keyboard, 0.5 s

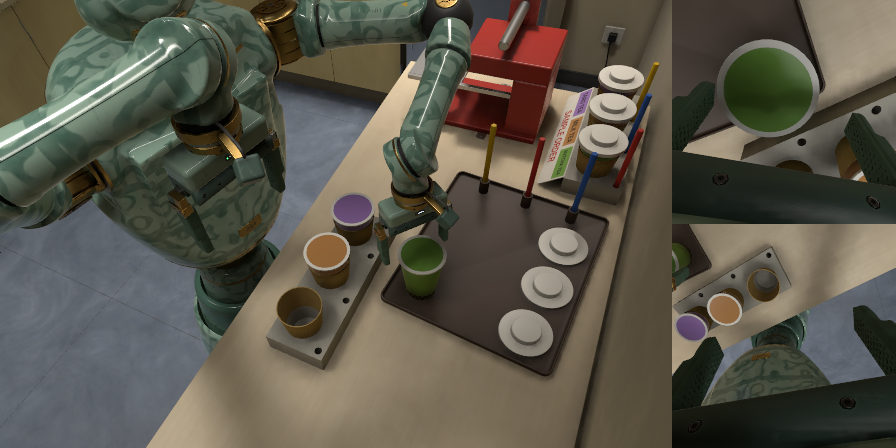R -166 467 419, 0 100 0, -67 0 -75, 110. L 63 779 582, 3 100 -8, -92 -1 -39, 110. Base. Camera 936, -8 77 64, 99 11 0

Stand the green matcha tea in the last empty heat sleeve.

L> d11 f1 q1
